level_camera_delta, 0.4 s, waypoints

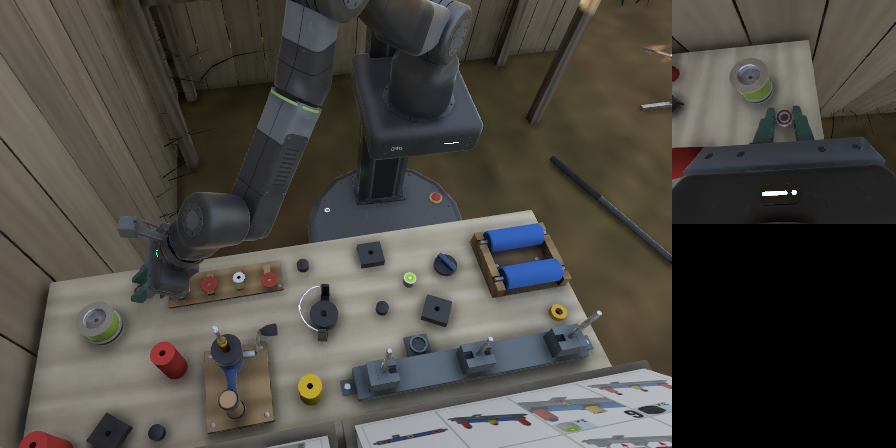R -323 711 343, -68 72 -13, -19 0 98, 25. Camera 750, 1 83 55, 100 -1 0

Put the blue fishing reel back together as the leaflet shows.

R571377450500484500492
